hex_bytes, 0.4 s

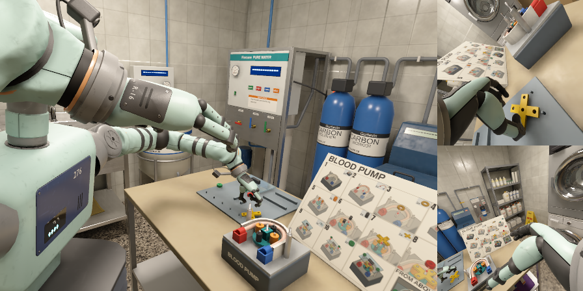R -28 79 319, 22 56 80, 96 4 -29, 81, tips 13 -10 103, 18 89 104, 3 90 105. L 138 465 840, 14 99 0, -72 10 69, 26, tips 13 -13 91, 13 -65 92, 5 -37 62. Base. Camera 516, 1 28 96, 100 -5 0

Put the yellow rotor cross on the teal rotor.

8008008008008008000008008008008008008008008008008027F792B800800800AF8800800800800800800800800800800800800
